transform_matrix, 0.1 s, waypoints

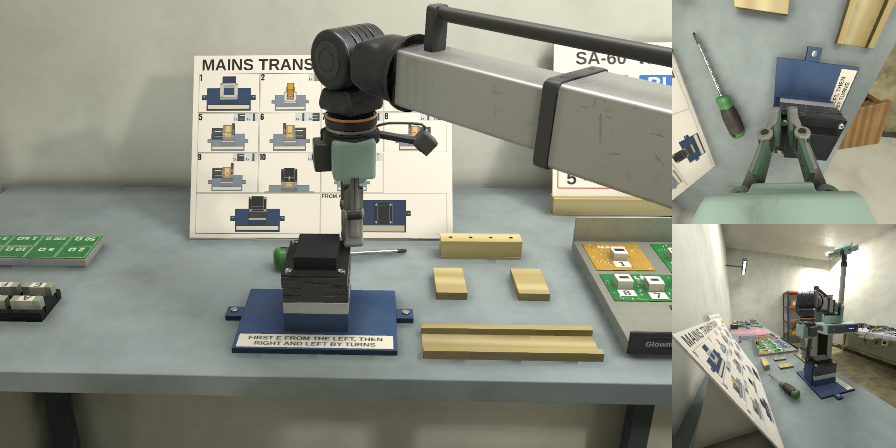R 601 -574 104, 0 0 -100, -15 99 0, 8. Base. Camera 566 285 505, 6 -91 -41, -100 -6 -2
matrix: -0.988 -0.154 -0.001 0.601 -0.154 0.988 0.000 -0.574 0.001 0.000 -1.000 0.104; gripper: 0.008
base: 0.000 0.000 0.000

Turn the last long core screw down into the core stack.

matrix: -0.995 0.102 -0.001 0.601 0.102 0.995 0.001 -0.572 0.001 0.001 -1.000 0.104; gripper: 0.000
